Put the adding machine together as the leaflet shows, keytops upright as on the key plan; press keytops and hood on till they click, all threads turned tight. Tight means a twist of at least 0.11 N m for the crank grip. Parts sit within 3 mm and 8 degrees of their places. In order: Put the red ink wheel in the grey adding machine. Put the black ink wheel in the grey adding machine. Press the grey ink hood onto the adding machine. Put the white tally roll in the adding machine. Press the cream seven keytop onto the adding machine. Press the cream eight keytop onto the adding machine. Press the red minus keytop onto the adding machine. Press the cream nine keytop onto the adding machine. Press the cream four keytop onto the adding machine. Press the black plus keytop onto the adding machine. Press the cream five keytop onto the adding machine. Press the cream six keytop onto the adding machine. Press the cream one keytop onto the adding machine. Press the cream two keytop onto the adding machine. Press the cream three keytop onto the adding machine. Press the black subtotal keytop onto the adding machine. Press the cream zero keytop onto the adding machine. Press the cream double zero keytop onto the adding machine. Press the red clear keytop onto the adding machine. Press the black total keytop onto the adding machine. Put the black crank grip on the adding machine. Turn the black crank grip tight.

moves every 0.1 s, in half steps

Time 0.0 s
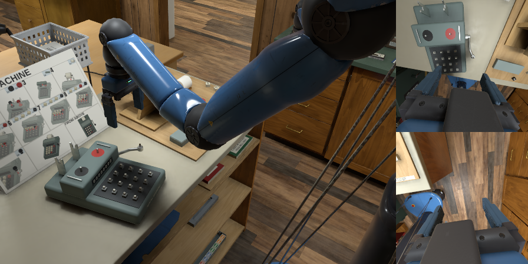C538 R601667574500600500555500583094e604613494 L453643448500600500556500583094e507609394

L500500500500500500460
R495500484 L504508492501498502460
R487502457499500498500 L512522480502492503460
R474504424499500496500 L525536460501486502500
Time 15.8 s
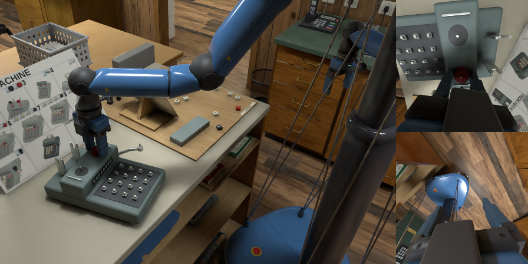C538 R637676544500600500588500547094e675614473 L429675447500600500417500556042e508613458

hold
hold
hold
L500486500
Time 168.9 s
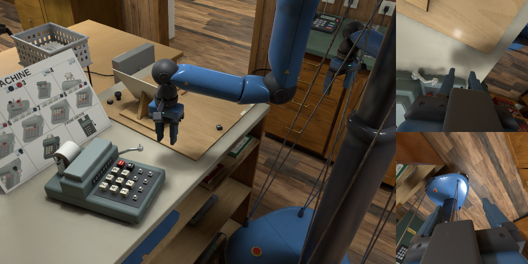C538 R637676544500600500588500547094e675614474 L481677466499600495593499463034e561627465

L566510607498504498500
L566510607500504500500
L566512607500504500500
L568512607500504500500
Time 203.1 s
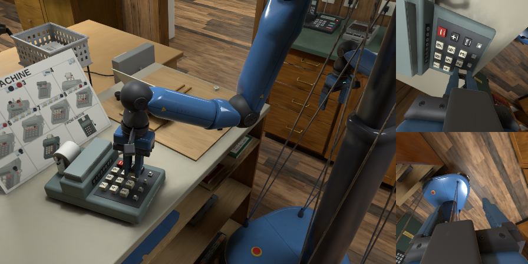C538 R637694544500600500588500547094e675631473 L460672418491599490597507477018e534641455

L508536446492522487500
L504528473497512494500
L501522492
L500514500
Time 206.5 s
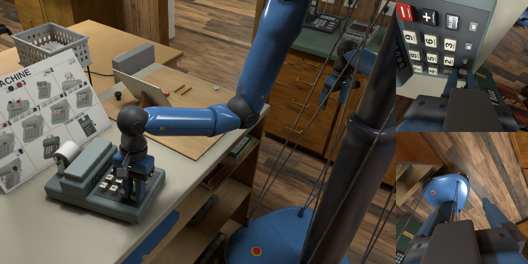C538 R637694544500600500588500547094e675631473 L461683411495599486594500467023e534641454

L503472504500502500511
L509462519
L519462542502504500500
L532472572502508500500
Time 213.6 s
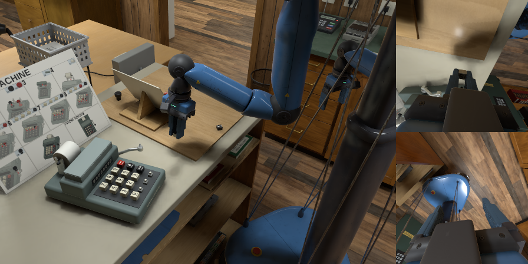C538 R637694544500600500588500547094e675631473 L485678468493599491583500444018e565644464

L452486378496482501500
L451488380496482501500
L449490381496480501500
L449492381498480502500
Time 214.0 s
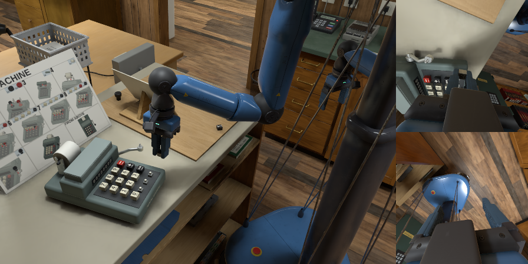C538 R637694544500600500588500547094e675631473 L474675442495599489590500456018e553645464

L447496383498482502500
L448500391496484501500
L456506414498488500500
L468512440498492500500
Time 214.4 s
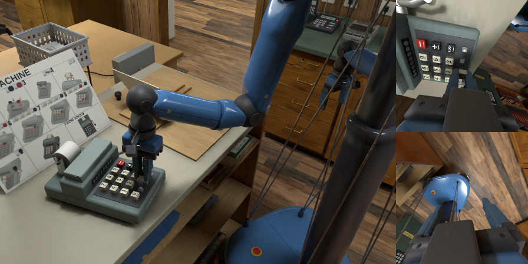C538 R637694544500600500588500547094e675631473 L465676421496599488594500466018e539643458

L483516468
L494518491
L500514498
L500508500
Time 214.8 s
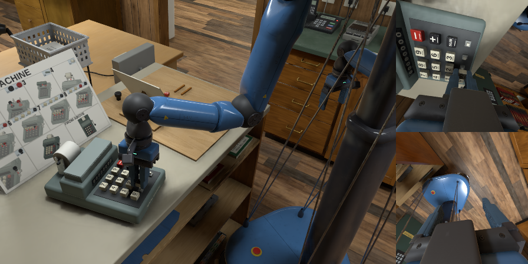C538 R637694544500600500588500547094e675631473 L463679418495599487594500467018e537642457

hold
hold
hold
L500506500500498500500
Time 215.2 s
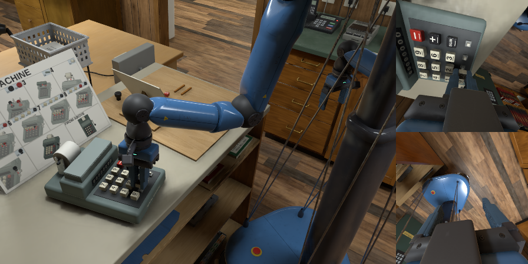C538 R637694544500600500588500547094e675631473 L463680418495599487594500467018e537642457

L502512500
L502516502
L502520502
L500522500
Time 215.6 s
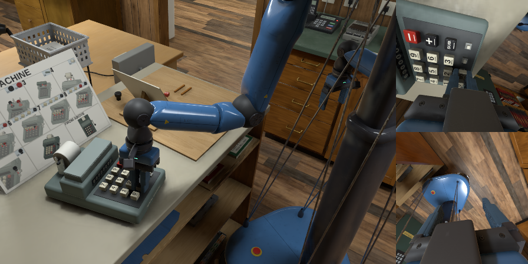C538 R637694544500600500588500547094e675631473 L463683418495599486595500468018e538642457

L500522500
L500524500
hold
L500516500
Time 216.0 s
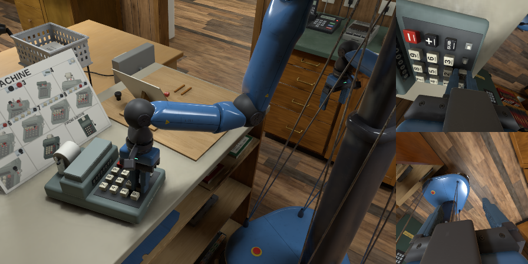C538 R637694544500600500588500547094e675631473 L463684418495599486595500468018e538642457

L500504500
L500498500
L500496500
L500494500
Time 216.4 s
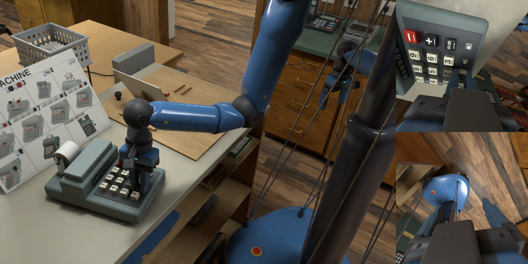C538 R637694544500600500588500547094e675632473 L463684418496599487595500468018e538643457

hold
hold
L500498500500500500510
L500500500500500500505
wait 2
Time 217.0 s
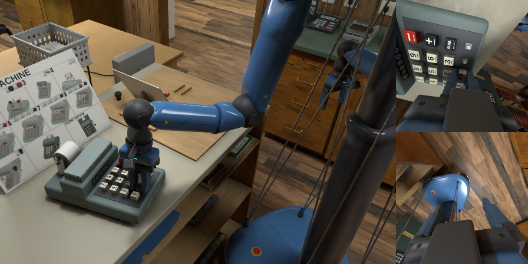C538 R637694544500600500588500547094e675631473 L464683418496599487595500468027e538642457

hold
L498502500
hold
hold
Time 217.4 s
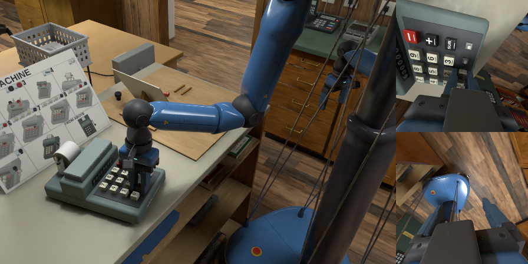C538 R637694544500600500588500547094e675631473 L463684418496599487595500468023e538642457

L500486500
L501472504500502500511
L507460519500506500500
L514454540502512500500
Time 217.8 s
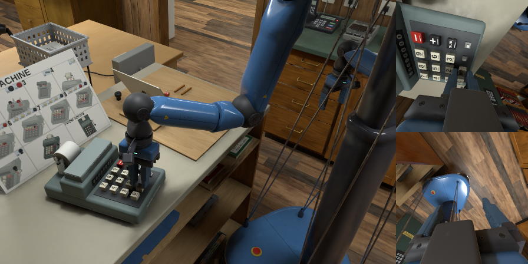C538 R637694544500600500588500547094e675631473 L464678420495599487594500466023e538642457

L526468577504526499500
L537486607506538499500
L545498620506542499500
L546502624504544499500
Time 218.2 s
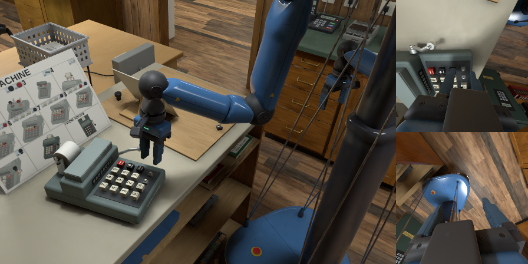C538 R637694544500600500588500547094e675631473 L471674441493599491582501443034e548644463

L548504622504542499500
L550504622504542501500
L550504622502542502500
L550502624502540502500
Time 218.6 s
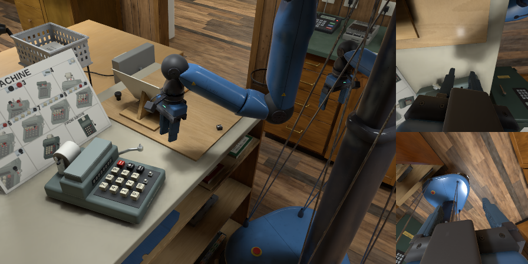C538 R637694544500600500588500547094e675631473 L481674468490599495560502420034e562645465

L546504624502538500500
L540506625500540498500
L534510626499540496500
L524512628499540494500
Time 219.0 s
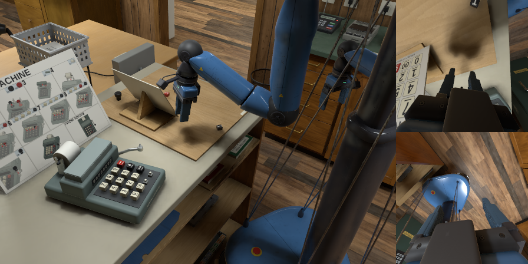C538 R637694544500600500588500547094e675631473 L490675496489599497534501406034e563645462

L512516630499540492500
L501520632500540488500
L486520628500540486500
L473520624498540486500
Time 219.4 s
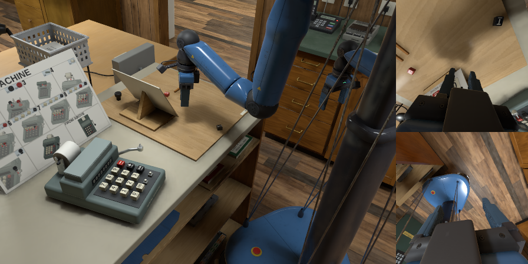C538 R637694544500600500588500547094e675631473 L490679524496600497504497400034e548644473

L461522622499542484500
L451522615499540482500
L446522606501536484500
L446522596502532486500
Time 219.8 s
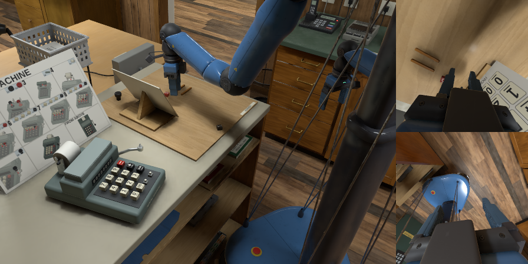C538 R637694544500600500588500547094e675631473 L480684549508600495474497404034e530636494

L455520572502524489500
L465518550503514493500
L480514525502506498500
L493508507
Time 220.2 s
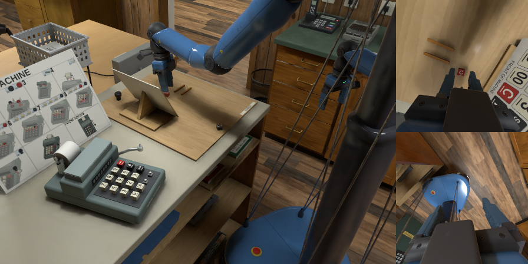C538 R637694544500600500588500547094e675631473 L473689560513599494462499408034e519626505

hold
hold
hold
hold
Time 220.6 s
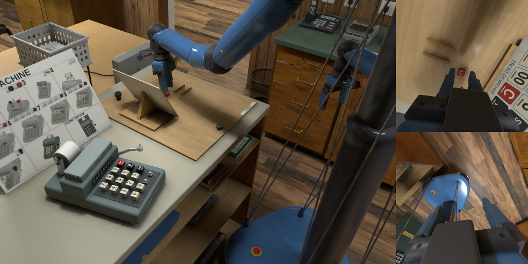C538 R637694544500600500588500547094e675631473 L473689560513599494462500408034e519627505

L500514500500504500500
L500526500
L500528500500502500500
L500524500
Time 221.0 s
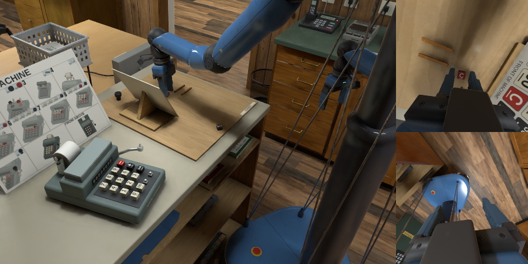C538 R637694544500600500588500547094e675631473 L473694560513599494460500408034e519626505

L500516500
L500508500
hold
hold
L500500500500500500466
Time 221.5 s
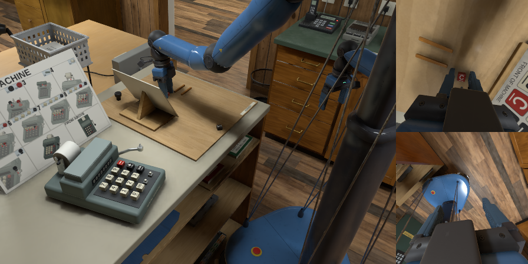C538 R637694544500600500588500547094e675631473 L473696560513599494460500408034e519626506

hold
hold
L500498500
hold
hold
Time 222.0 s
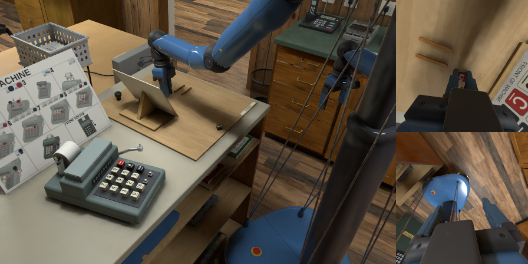C538 R637694544500600500588500547094e675631473 L473696560513599494460500408018e519626506

hold
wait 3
L500486500
L500470498500500502500
L497452492501494504500
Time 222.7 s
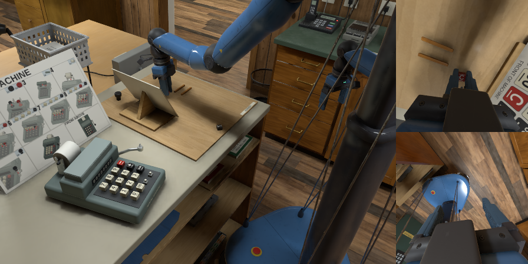C538 R637694544500600500588500547094e675631473 L472693560512599494460500408018e519626505

L494438485501486508500
L489428467504470515500
L485422454507456521500
L483422446510450523500
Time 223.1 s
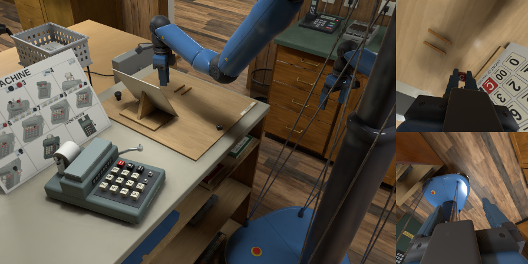C538 R637694544500600500588500547094e675631473 L470678554501600500481500402018e525632498

L483424442510448523500
L482430440512446522500
L482432438516444522500
L483434434519442519500
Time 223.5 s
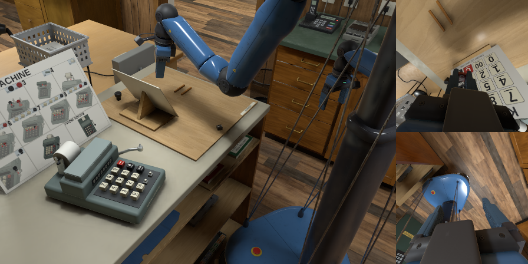C538 R637694544500600500588500547094e675631473 L466661541483598507520510403018e531638488

L483436432523442517500
L484442426525440514500
L487446419526438512500
L490454412528436508500
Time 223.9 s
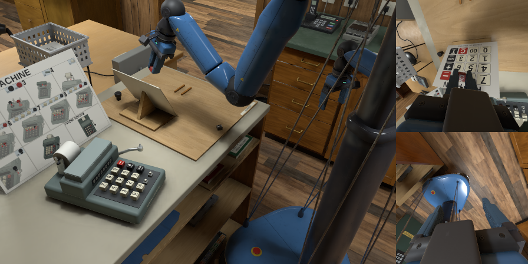C538 R637694544500600500588500547094e675631473 L464650527468594513554529421018e536641480

L491464406529436504500
L490476400528434500500
L491488394530434495500
L495502391527434492500
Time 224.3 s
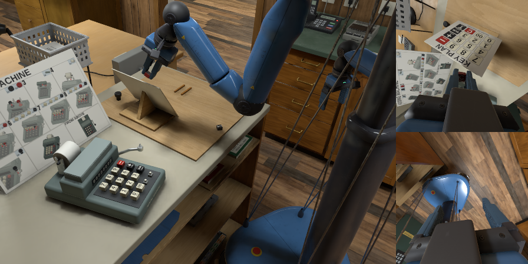C538 R637694544500600500588500547094e675631473 L462642502459590516585544471018e541643471

L499516389524436488500
L499528391522438484500
L499536393520438483500
L500544395517440481500
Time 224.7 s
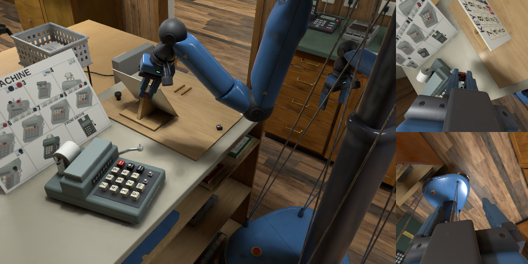C538 R637694544500600500588500547094e675631473 L462648478462592513591535522018e546644466

L501548394515442479500
L504550396513442480500
L504554398513442478500
L504556400511442478500
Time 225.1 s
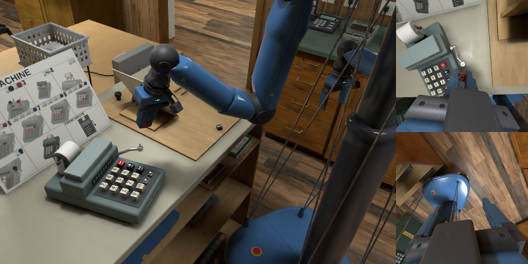C538 R637694544500600500588500547094e675631473 L463659455472595510575516564018e547644463

L504558400507442479500
L505558404505446481500
L506558410505450481500
L506550426502460486500
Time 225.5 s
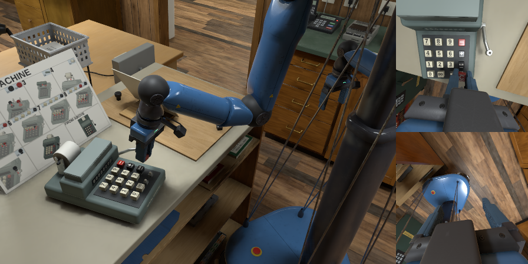C538 R637694544500600500588500547094e675631473 L465672434483598506544502590018e543643459

L506540448501474492500
L502530475499488496500
L501522494
L500514500
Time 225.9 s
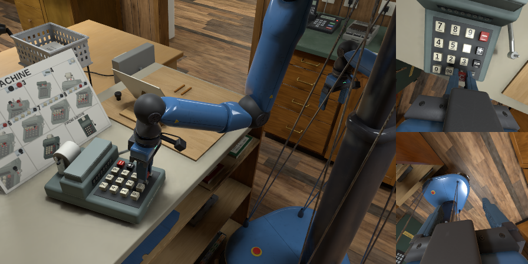C538 R637694544500600500588500547094e675631473 L465679427487599505532500595018e542643458

L500508500
hold
hold
hold
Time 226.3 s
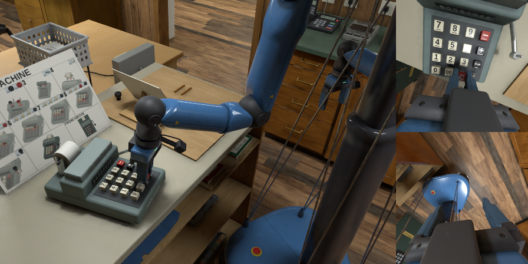C538 R637694544500600500588500547094e675631473 L465680427487599505533500595018e543643458

L500504502
L500510502
L500518500
L502522500
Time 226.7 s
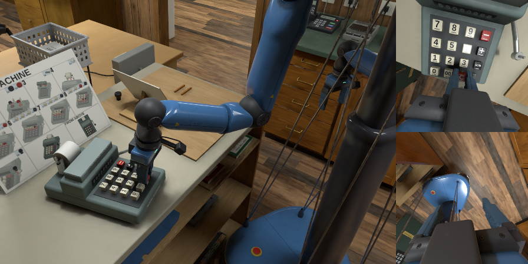C538 R637694544500600500588500547094e675631473 L465682427487599505533500594018e543643458

L502522500
L502522500
L500526500
hold
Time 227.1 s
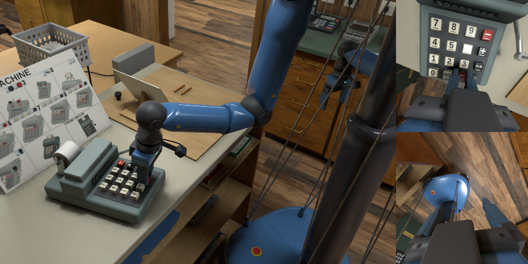C538 R637694544500600500588500547094e675631473 L465683427486599504533501594018e543643458

L500516500
L500504500
L500498500
L500496500
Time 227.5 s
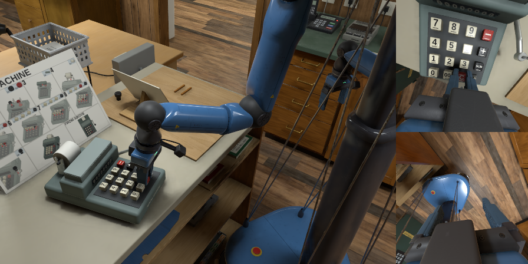C538 R637694544500600500588500547094e675632473 L465683427487599505533500594018e543644458

L500494500
hold
hold
L500498500500502500510
